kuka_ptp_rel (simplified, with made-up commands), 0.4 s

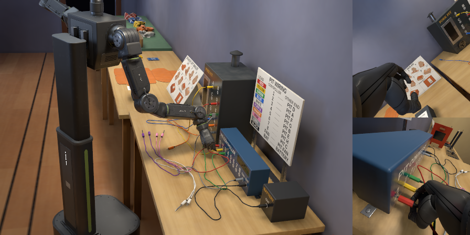R joints -1 22 11 73 -14 -69 122, 387 -528 31, 39 -8 -92, -49 -86 -13, 0, tips 9 37 89, 16 43 91, 6 38 53, -8 36 47, -19 35 43. L joints 25 106 -54 135 21 -6 63, 398 299 354, 29 -17 -94, -81 47 -34, 13, tips 14 -22 90, 14 -58 92, 5 -37 62, -8 -34 55, -18 -33 50. Torso joints 932. Base. Camera -965 -1621 994, 64 65 -42, 73 -68 5

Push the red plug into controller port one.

R: PTP_REL {A1 0.44, A2 -0.25, A3 -0.44, A4 -0.57, A5 -1.38, A6 0.07, A7 -0.16}
R: GRIP(0.4)
R: SET_thumb({thumb_x 0.7, thumb_y 1.5, thumb_z 0.5})
R: SET_index({index_x 0.5, index_y -2.9, index_z -0.8})
L: PTP_REL {A1 0.08, A2 0.01, A3 -0.10, A4 -0.01, A5 -0.04, A6 0.04, A7 0.02}
L: GRIP(13.4)
